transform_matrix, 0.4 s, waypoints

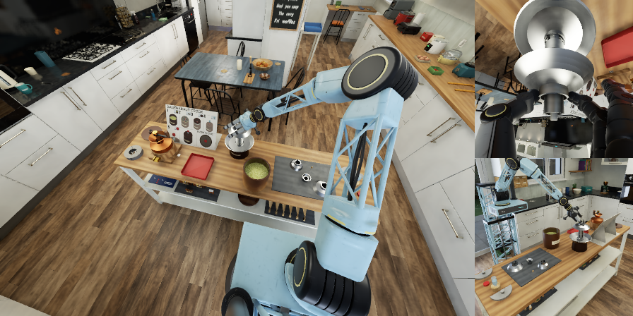R 793 386 281, 38 52 -76, -79 61 2, 50, tips 0 -38 176, 30 97 176, 0 35 178, -30 103 174. Base. Camera 12 221 994, 58 14 -80, 23 -97 0
matrix: -0.478 -0.792 0.380 0.793 -0.596 0.610 0.522 0.386 -0.646 0.023 -0.763 0.281; gripper: 0.050; thumb: 0.000 -0.038 0.176; index: 0.030 0.097 0.176; middle: 0.000 0.035 0.178; ring: -0.030 0.103 0.174
base: 0.000 0.000 0.000

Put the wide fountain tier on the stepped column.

matrix: -0.477 -0.795 0.375 0.793 -0.600 0.606 0.522 0.386 -0.642 0.024 -0.766 0.239; gripper: 0.036; thumb: 0.000 -0.018 0.171; index: 0.030 0.096 0.176; middle: 0.000 0.005 0.169; ring: -0.030 0.107 0.171
